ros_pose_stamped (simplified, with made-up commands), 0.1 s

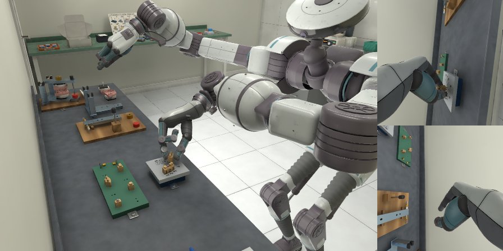R 807 -407 259, 54 -47 -70, 72 69 9, 10, tips 21 37 153, 23 80 155, 9 55 93. L 735 -4 70, 45 56 -70, -83 55 -9, 2, tips 21 -42 153, 24 -73 155, 9 -55 82. Base. Camera 1046 670 527, -43 -79 -44, -88 48 0
right_pose: {position: {x: 0.8071, y: -0.4068, z: 0.2592}, orientation: {x: 0.380, y: 0.841, z: -0.110, w: 0.368}}
right_gripper: {position: 0.0100}
right_thumb: {thumb_x: 0.0209, thumb_y: 0.0366, thumb_z: 0.1532}
right_index: {index_x: 0.0232, index_y: 0.0796, index_z: 0.1549}
right_middle: {middle_x: 0.0087, middle_y: 0.0545, middle_z: 0.0931}
left_pose: {position: {x: 0.7347, y: -0.0035, z: 0.0703}, orientation: {x: -0.451, y: 0.804, z: 0.145, w: 0.359}}
left_gripper: {position: 0.0016}
left_thumb: {thumb_x: 0.0211, thumb_y: -0.0417, thumb_z: 0.1532}
left_index: {index_x: 0.0241, index_y: -0.0726, index_z: 0.1549}
left_middle: {middle_x: 0.0086, middle_y: -0.0548, middle_z: 0.0822}
base: {forward: 0.0000, left: 0.0000, turn_left: 0.000}

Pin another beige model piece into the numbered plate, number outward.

right_pose: {position: {x: 0.8068, y: -0.4068, z: 0.2596}, orientation: {x: 0.381, y: 0.841, z: -0.110, w: 0.368}}
right_gripper: {position: 0.0103}
right_thumb: {thumb_x: 0.0210, thumb_y: 0.0365, thumb_z: 0.1532}
right_index: {index_x: 0.0228, index_y: 0.0796, index_z: 0.1547}
right_middle: {middle_x: 0.0086, middle_y: 0.0545, middle_z: 0.0932}
left_pose: {position: {x: 0.7342, y: -0.0042, z: 0.0701}, orientation: {x: -0.452, y: 0.805, z: 0.146, w: 0.357}}
left_gripper: {position: 0.0004}
left_thumb: {thumb_x: 0.0231, thumb_y: -0.0477, thumb_z: 0.1522}
left_index: {index_x: 0.0249, index_y: -0.0668, index_z: 0.1533}
left_middle: {middle_x: 0.0086, middle_y: -0.0547, middle_z: 0.0820}
base: {forward: 0.0002, left: 0.0001, turn_left: 0.000}
